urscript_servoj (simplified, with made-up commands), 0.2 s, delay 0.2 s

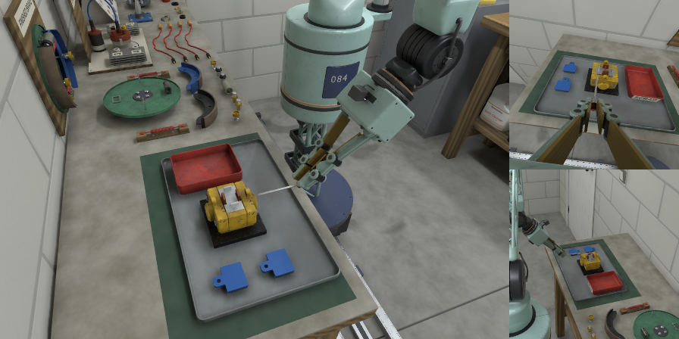R joints 13 46 134 -103 40 0, 555 -340 119, -1 -65 -76, -100 0 1, 13. Torso joints 252. Base. Camera 1028 -633 637, -69 25 -68, 34 94 1
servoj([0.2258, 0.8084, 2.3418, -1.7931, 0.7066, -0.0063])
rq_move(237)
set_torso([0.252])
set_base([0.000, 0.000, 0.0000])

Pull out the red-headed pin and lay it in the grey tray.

servoj([0.2693, 0.8922, 2.1979, -1.7788, 0.6517, -0.0834])
rq_move(255)
set_base([0.000, 0.000, 0.0001])
